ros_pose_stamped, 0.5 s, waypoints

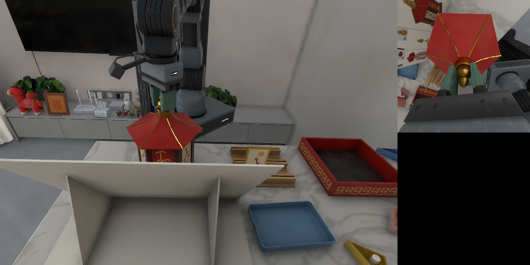R 335 -321 232, -1 0 -100, -100 -6 1, 27. Base. Camera 744 -574 462, -61 56 -56, 66 75 4
pose: {position: {x: 0.3352, y: -0.3214, z: 0.2322}, orientation: {x: 0.726, y: -0.687, z: -0.002, w: 0.002}}
gripper: {position: 0.0273}
base: {forward: 0.0000, left: 0.0000, turn_left: 0.000}

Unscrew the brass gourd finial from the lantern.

pose: {position: {x: 0.3350, y: -0.3214, z: 0.2332}, orientation: {x: 0.855, y: -0.519, z: -0.001, w: 0.001}}
gripper: {position: 0.0423}
